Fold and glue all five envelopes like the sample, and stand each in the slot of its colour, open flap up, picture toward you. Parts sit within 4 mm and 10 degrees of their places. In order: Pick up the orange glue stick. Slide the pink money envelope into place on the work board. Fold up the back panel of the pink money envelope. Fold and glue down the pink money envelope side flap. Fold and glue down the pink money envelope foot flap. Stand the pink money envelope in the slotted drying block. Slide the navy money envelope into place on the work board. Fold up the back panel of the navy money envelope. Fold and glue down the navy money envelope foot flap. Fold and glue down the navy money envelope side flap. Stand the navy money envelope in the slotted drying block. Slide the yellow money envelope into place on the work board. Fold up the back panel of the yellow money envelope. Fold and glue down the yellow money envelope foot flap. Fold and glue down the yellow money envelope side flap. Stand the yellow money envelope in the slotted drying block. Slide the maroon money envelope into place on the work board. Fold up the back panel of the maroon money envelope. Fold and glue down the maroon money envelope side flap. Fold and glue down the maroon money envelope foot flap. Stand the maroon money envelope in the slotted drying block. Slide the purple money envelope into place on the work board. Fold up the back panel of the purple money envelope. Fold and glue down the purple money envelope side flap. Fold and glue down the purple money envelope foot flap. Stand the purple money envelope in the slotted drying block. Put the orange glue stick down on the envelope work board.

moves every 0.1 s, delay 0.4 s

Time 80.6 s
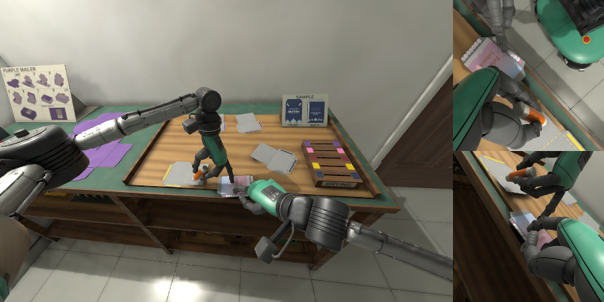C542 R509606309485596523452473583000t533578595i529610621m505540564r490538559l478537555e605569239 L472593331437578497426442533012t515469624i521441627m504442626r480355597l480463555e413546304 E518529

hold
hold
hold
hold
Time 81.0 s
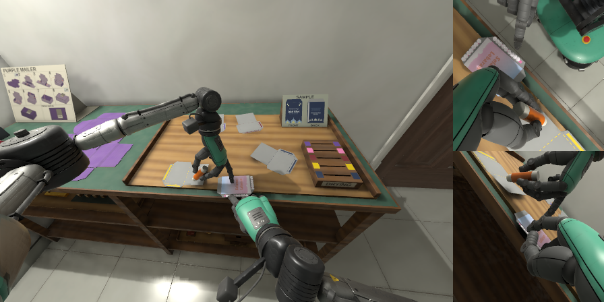C542 R504608303498592540465462586000t533578595i529610621m505540564r490538559l478537555e597581238 L472594331437578497426442533012t515469624i521441627m504442626r480355597l480463555e413546304 E518529

hold
hold
R499500500
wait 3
R505506500
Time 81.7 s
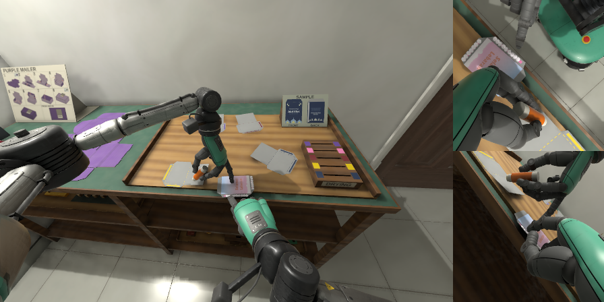C542 R504608303499591541465461586000t533578595i529610621m505540564r490538559l478537555e595583237 L472594331437578497426442533012t515469624i521441627m504442626r480356598l480463555e413546304 E518529

R509512500e509496493
R507513501
R503510503
R500507505
R500503506
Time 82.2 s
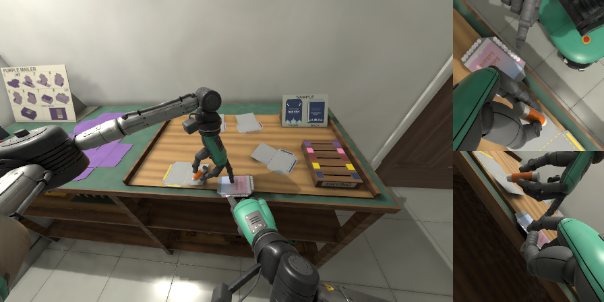C542 R505608303499591541465461585000t533578595i529610621m505540564r490538559l478537555e595583237 L472594331437578497426442533012t515469624i521441627m504442626r480356598l480463555e413546304 E518529

R500500507
R500499506
R500497505
R500495503
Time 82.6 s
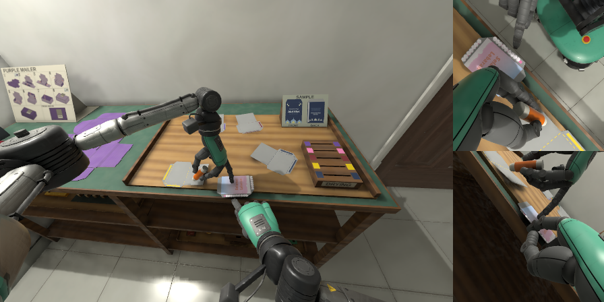C542 R506613304499591541465461585000t533578595i529610621m505540564r490538559l478537555e597583235 L472594332437578497426442533012t515469624i521441627m504442626r480356598l480463555e413546304 E518529

R500494503i499502499
R500494504i499503499
R500495505
R500496506
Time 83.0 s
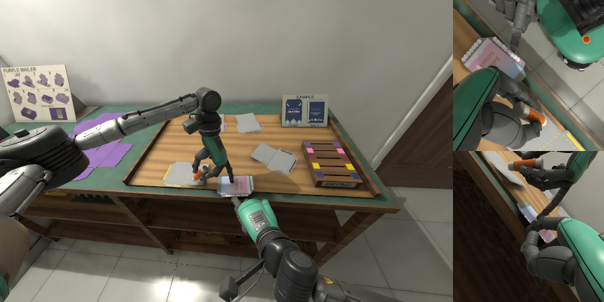C542 R506613306499591541465462585000t533578595i529608622m505540564r490538559l478537555e596582236 L472594332437578497426442533012t515469624i521441627m504442626r480356598l480463555e413546304 E518529

R500497506i500503499
R500498507
R500500507
R500501506i500501500
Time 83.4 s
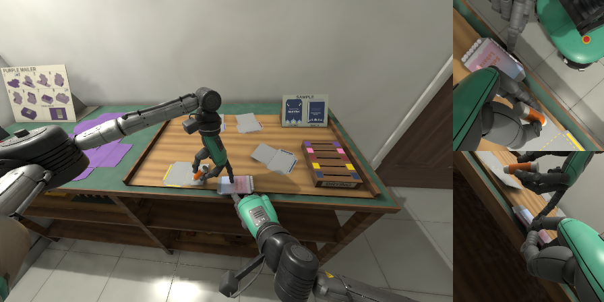C542 R506610307499591541465462585000t533578595i529609622m505540564r490538559l478537555e596582238 L472594332437578497426442533012t515469624i521441627m504442626r480356598l480463555e413546304 E518529

R500504504
R500505503
R500506502i500499500
R500506501
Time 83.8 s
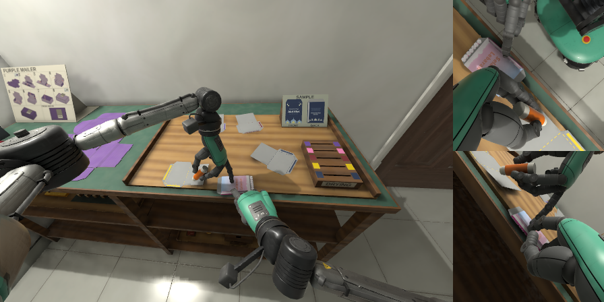C542 R506609310499591541465461585000t533578595i529611621m505540564r490538559l478537555e596581239 L472594332437578497426442533012t515469624i521441627m504442626r480356598l480463555e413546304 E518529

hold
R500501500i500497501
R499494500
R500488501499499501500i500496502e503493505
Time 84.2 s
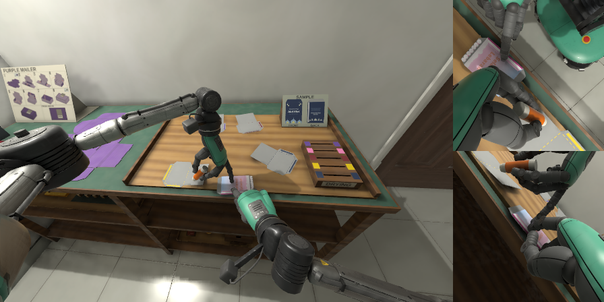C542 R507611311499591541465461585000t533578595i529612621m505540564r490538559l478537555e595582239 L472594332437578497426442533012t515469624i521441627m504442626r480356598l480463555e413546304 E518529

R509490503496497506500e514486498
R518496504492495511500i500500501
R522499506490494514500i500501500
R521500509491494515500
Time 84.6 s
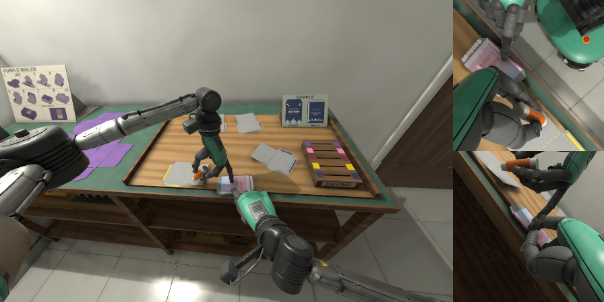C542 R506611311499591541465461585000t533578595i529611621m505540564r490538559l478537555e595582239 L472594332437578497426442533012t515469624i521441627m504442626r480356598l480463555e413546304 E518529

R515501516491493515500i500500499
R510502523490493515500
R507503527490494515500
R506504526491495514500
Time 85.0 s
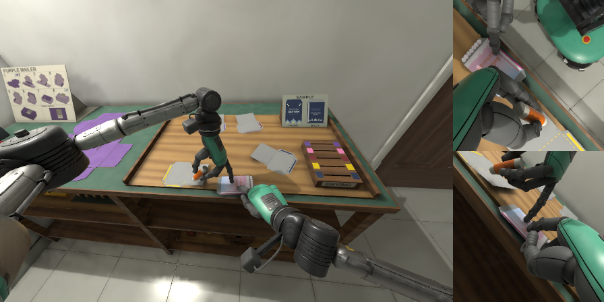C542 R512608312485594532465465587000t533578595i529610622m505540564r490538559l478537555e604575235 L472594332437578497426442533012t515469624i521441627m504442626r480356598l480463555e413546304 E518529

R504507517495497509500
R502511507 L498503500
R500509500 L498496500
L498489499
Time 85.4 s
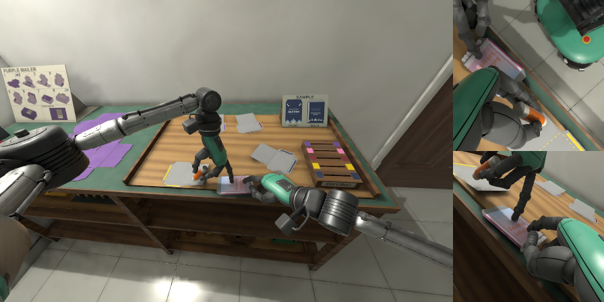C542 R516609320462591517463469588000t533578595i529610621m505540564r490538559l478537555e608567236 L472594332437578497426442533012t515469624i521441627m504442626r480356598l480463555e413546304 E518529

L499489497r500503503e501492502
R499502498 L500493494
R498502491i499498501 L500496493
R497502483 L500496493
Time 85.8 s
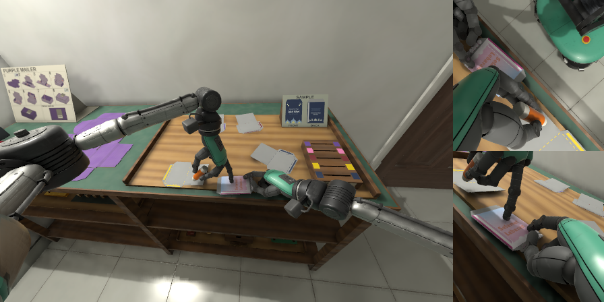C542 R516612324454588512463469588000t533578595i529611621m505540564r490538559l478537555e608565239 L471593331437577496426441533012t515469624i521441627m504442626r479358600l480463555e413546304 E518529

R497502479i499497502 L500496492
R498501480r499499500e505500489 L500497492
R498501487 L500504495
R499502494 L500511498
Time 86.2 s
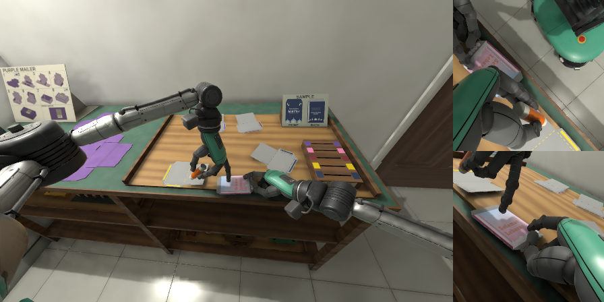C542 R516612323454588512463469588000t533578595i529611620m505540564r490538559l478537555e608565238 L471589329435576496428439533012t515469624i521441627m504442626r479361603l480463555e413544304 E518529

Ri500497501 L500515500
R500500499i500497501r500501500 L500513501
R499493499 L500508500
R500487499i499497501 Lr498503502
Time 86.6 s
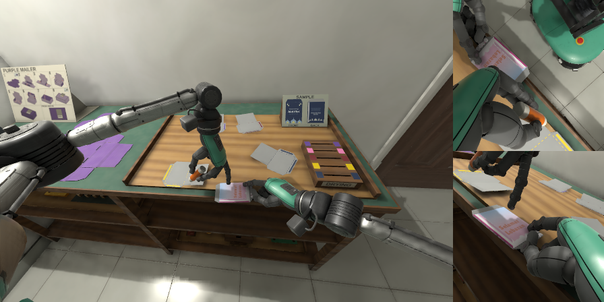C542 R515612316454588512464469588000t533578595i529612621m505540564r490537559l478537555e610566234 L471589327435576496428439533012t515469624i521441627m504442626r479361603l480463555e412544304 E518529

R509486494499500500500 Lr498505504
R520490488i500500499 Lr498505505
R525497483i500501499 Lr497506506
R525503483
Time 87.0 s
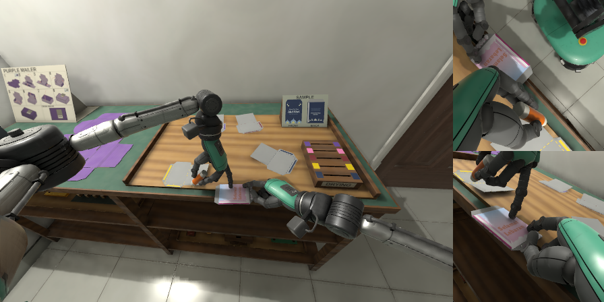C542 R515611316454588512464469588000t533578595i529610622m505540564r490538559l478537555e610566234 L472593327436577497427441533012t515469624i521441627m504442626r481358600l480463555e412545304 E518529

R516504490
Ri500501500
hold
hold
